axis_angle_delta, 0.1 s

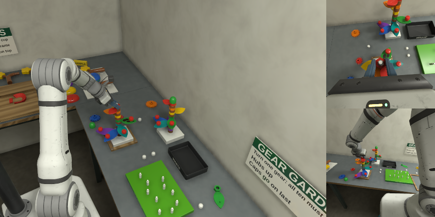R 461 408 244, 59 -7 -81, -12 -99 0, 28. Base. Camera 65 -543 1037, 46 63 -62, 83 -56 4

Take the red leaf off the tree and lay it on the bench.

position: 0.0 0.0 0.8; gripper: 0.1
base: 0.0 0.0 0.0
